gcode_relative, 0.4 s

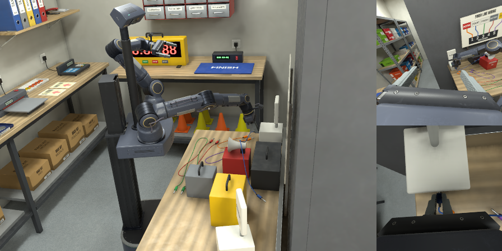R 691 65 858, 37 -11 -92, -25 -97 1, 13. L 188 386 1317, 93 -31 -20, -36 -87 -34, 110. Base. Camera 344 -2006 1957, -3 89 -45, 100 0 -8

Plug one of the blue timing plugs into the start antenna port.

T1 G91 G1 X1.0 Y-0.6 Z-0.5 A0.2 B-0.1 C-0.1 S0.0
T2 G91 G1 X0.8 Y0.1 Z-0.1
M100 (base) 0.3 0.0 0.0
